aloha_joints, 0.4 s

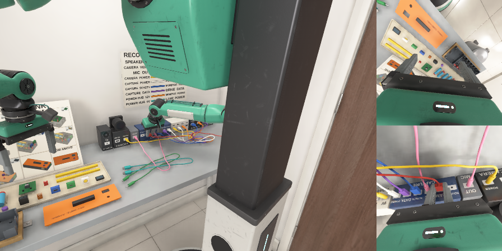R joints 8 11 -24 84 -3 -62 35, 584 -203 50, 48 -8 -87, 16 99 0, 19. L joints 19 68 -52 125 54 -78 76, 367 342 212, 0 0 -100, -41 91 0, 110. Torso joints 841. Base. Camera -291 397 548, 64 -66 -39, -70 -71 5
[0.325, 1.188, -0.916, 2.181, 0.934, -1.362, 1.334, 1.00, 0.131, 0.195, -0.412, 1.465, -0.057, -1.083, 0.617, 0.17, 0.841, 0.000, 0.000, 0.000]

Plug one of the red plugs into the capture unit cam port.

[0.321, 1.194, -0.916, 2.188, 0.931, -1.357, 1.338, 1.00, 0.102, 0.207, -0.405, 1.544, -0.067, -1.117, 0.622, 0.31, 0.841, 0.000, 0.000, 0.001]
